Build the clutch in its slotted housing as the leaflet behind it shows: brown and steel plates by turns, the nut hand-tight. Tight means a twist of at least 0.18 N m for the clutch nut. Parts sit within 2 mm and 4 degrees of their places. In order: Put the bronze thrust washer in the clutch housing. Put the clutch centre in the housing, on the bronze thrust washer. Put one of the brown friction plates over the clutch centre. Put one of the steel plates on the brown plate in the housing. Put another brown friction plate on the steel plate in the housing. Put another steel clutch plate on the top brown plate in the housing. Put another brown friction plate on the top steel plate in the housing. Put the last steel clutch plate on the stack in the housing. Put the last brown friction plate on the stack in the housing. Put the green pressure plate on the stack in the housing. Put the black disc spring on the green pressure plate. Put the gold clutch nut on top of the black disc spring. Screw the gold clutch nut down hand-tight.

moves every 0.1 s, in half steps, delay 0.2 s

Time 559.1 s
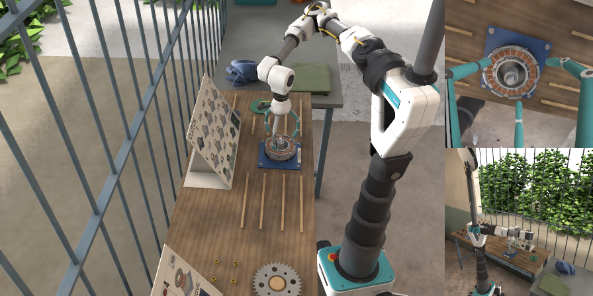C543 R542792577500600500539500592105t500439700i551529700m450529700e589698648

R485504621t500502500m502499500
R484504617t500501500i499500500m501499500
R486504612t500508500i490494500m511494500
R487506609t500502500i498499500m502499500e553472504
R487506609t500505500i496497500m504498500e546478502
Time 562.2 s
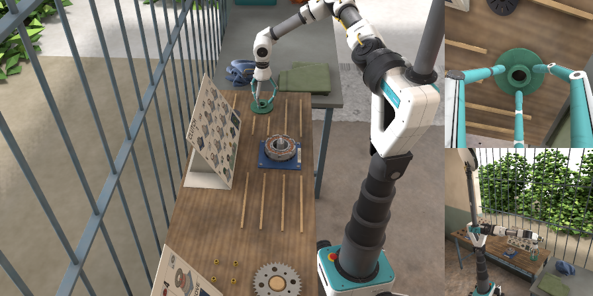C543 R531808653500600500539500592060t500463699i531518699m469518699e606686651

R503500497
hold
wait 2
Rt500503500i498499500m502499500
Rt500508500i493496500m507496500
Rt500512500i490494500m510494500
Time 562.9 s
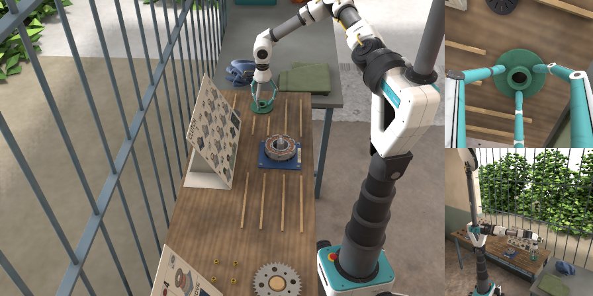C543 R531810653500600500539500592059t500464699i532518699m469518699e606687651

Rt500512500i490494500m510494500
Rt500510500i490494500m499500500
Rt500506498i491495497m509494497
Rt500513495i482489493m520488493
Rt500519492i475485489m529483489
Rt500517494i478487492m525486491
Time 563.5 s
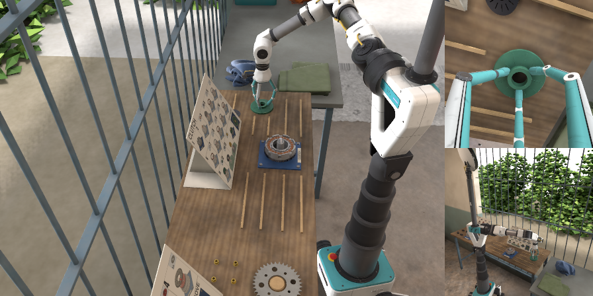C543 R531810653500600500539500592042t500474700i524514700m475514699e606687651

Rt500519494i476486491m527485491
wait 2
R501488497
R502480493
R506472481
R508468463
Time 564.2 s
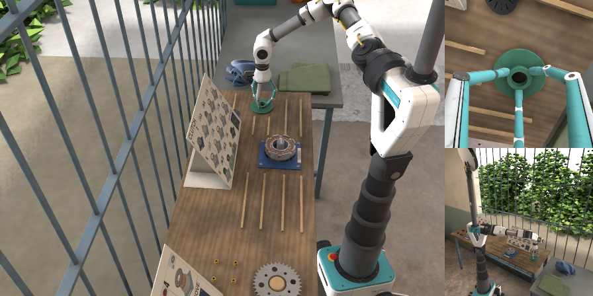C543 R531809653500600500539500592040t500475698i523513699m476514699e606686651

R512462434e520494501
R513456410e517490500
R517452391e520492501
R519450380
R522450375
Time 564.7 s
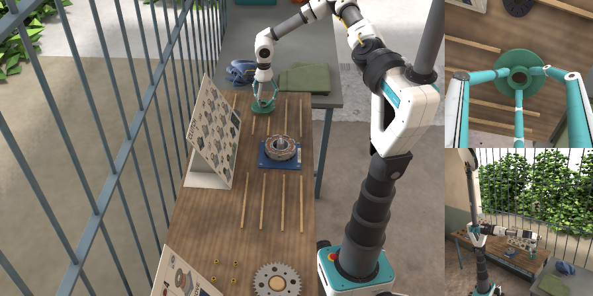C543 R532803643500600500539500592040t500475698i523513699m476514699e610684651

R521450373
R521450373
R520452371
R522452370
R522452370500498500500
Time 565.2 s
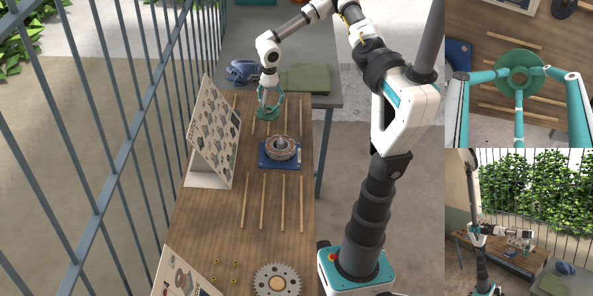C543 R536794618500600500539500592040t500475698i523513699m476514699e610683651

R522454370t500518495i475487491
R520456371
R520462371
R521470373
R521482383
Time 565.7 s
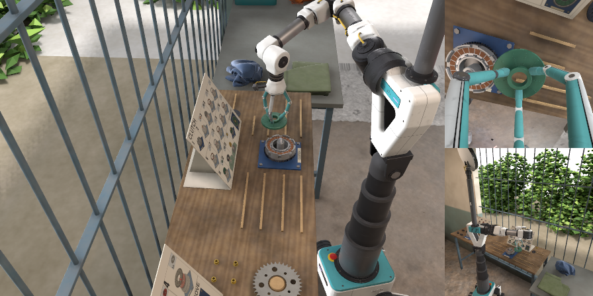C543 R540785592500600500538500592040t500475698i523514699m476514699e600689651

R519494397
R514502422
R509506445
R506504470
hold
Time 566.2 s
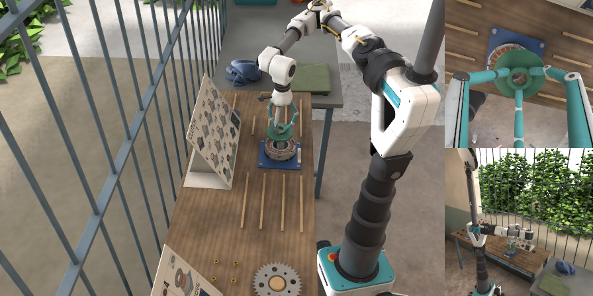C543 R543783572500600500538500592040t500475698i523514699m476514699e586699647

hold
hold
R504504499
R504512499
R506518498
R503520497
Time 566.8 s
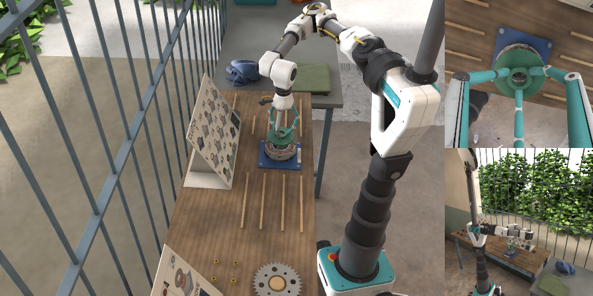C543 R544784569500600500538500592040t500475698i523514699m476514699e584700647

R501524497
R501530497
R503534497
R503534497
R503528497
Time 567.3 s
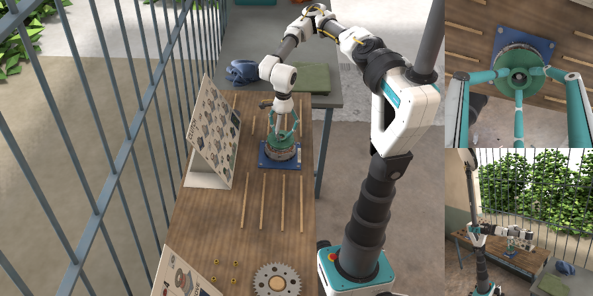C543 R544789569500600500538500592040t500475698i523514699m476514699e583701646

R503522497
hold
hold
hold
hold
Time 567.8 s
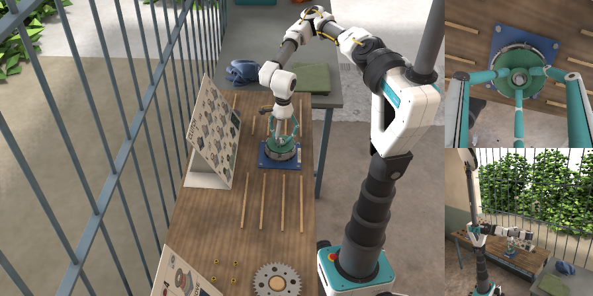C543 R544795569500600500538500592040t500475698i523514699m476514699e583703646

R502498499
Rt500517496i476487492m526487491
R502500499t500508498i488494497m513493497
Rt500499500i500500501m500500501
Ri501501500m499500500
Rt500499500i501501500m499501500
Rt500499500i502501500m498501500
Rt500497500i503502500m497502500
Rt500492500i507504500m494504500
Ri508504500m493504500
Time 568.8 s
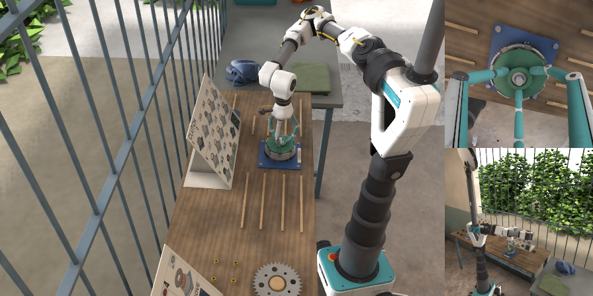C543 R544795569500600500538500592046t500471699i526515699m474515699e583703646

Rt500495501i507504501m493504501
Ri505503501m495503501
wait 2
Ri502501500
Rt500502500i499499500m501499500
Rt500507499i492495499m508495499
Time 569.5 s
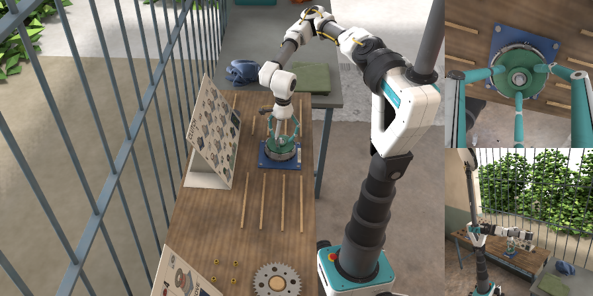C543 R544795569500600500538500592063t500464700i534520699m467519699e583703646

Rt500511497i486492497m514492497
R503498497t500508498m513493498
R503486497t500493501i505503501m495503501
R502470499500498500500t500490502i508505502m492505502
R501464502t500491502i509505502m491506502
R501472502t500498501i503502501m497502501
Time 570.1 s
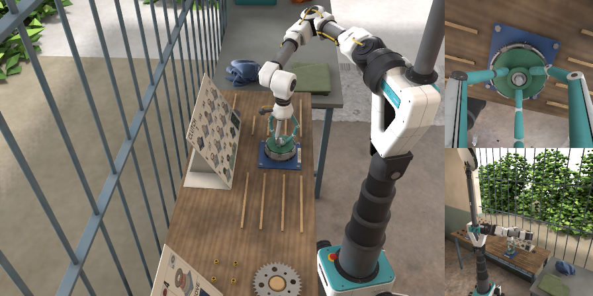C543 R544794569500600500538500592050t500468699i527516698m473515699e583702646

Rt500501500i499500500
R502494499
hold
Rt500502500i499499500m502499500
R504490499t500503499i497498499m504497499
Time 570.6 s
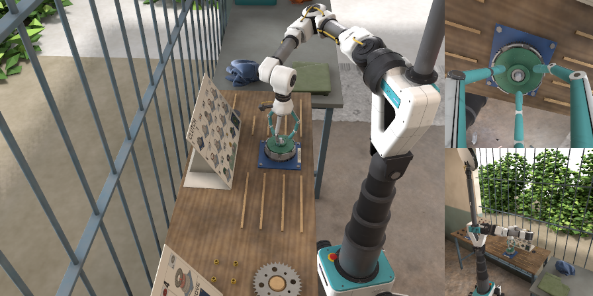C543 R544790570500600500537500593060t500464700i531519700m468519700e584701647

R502480499t500512498i486491497m515491497
R499468509501496502500t500502500i498498500m502499500
R494462519501490502500
R491466533501486504500i506504502
R488478543501484504500m498501500
R485492552501488504500
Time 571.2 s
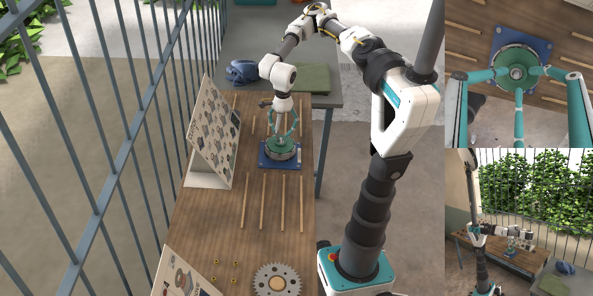C543 R543786572499600500535500594050t500468699i527515699m473516700e587698648

R483502562501490502500
R479510570501484504500
R477514577503472507500
R474516586505462509500
R472518598506456511500
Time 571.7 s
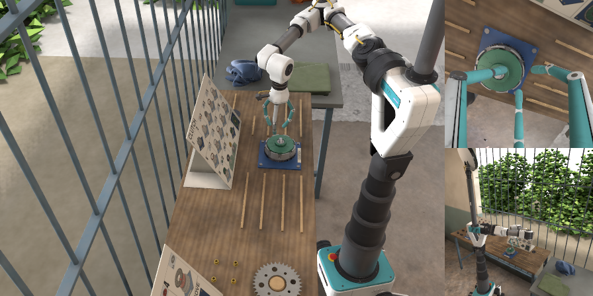C543 R539785584497600501525500597052t500468699i528517700m472516700e596691650

R466520611506454511500
R461522619507454512500
R455524621507454512500
R447524620509454512500
R438526615509454512500e511500500
